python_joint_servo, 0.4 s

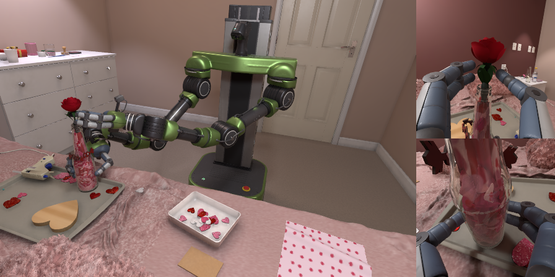R joints 24 47 75 -104 94 -136, 815 -333 657, 89 33 -32, 34 -94 -1, 57, tips 0 -37 136, 12 36 137, -12 36 137. L joints -35 65 49 77 -32 10, 803 -331 851, 86 -41 31, -43 -90 -2, 32, tips 0 25 146, 12 -24 147, -12 -24 147. Torso joints 67. Camera 1303 211 1099, -87 -25 -42, -30 95 5
right.servo_j([0.421, 0.827, 1.302, -1.819, 1.639, -2.366])
right.gripper.move(0.057)
right.move_thumb(0.000, -0.037, 0.136)
right.move_index(0.012, 0.036, 0.137)
right.move_middle(-0.012, 0.036, 0.137)
left.servo_j([-0.614, 1.130, 0.849, 1.348, -0.553, 0.175])
left.gripper.move(0.032)
left.move_thumb(0.000, 0.025, 0.146)
left.move_index(0.012, -0.024, 0.147)
left.move_middle(-0.012, -0.024, 0.147)
torso.move(0.067)

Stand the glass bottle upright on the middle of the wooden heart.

right.servo_j([0.421, 0.827, 1.303, -1.819, 1.639, -2.365])
right.gripper.move(0.042)
right.move_thumb(0.000, -0.028, 0.134)
right.move_index(0.012, 0.029, 0.136)
right.move_middle(-0.012, 0.029, 0.136)
left.servo_j([-0.615, 1.141, 0.827, 1.365, -0.550, 0.154])
left.gripper.move(0.029)
left.move_thumb(0.000, 0.025, 0.145)
left.move_index(0.012, -0.025, 0.147)
left.move_middle(-0.012, -0.016, 0.147)
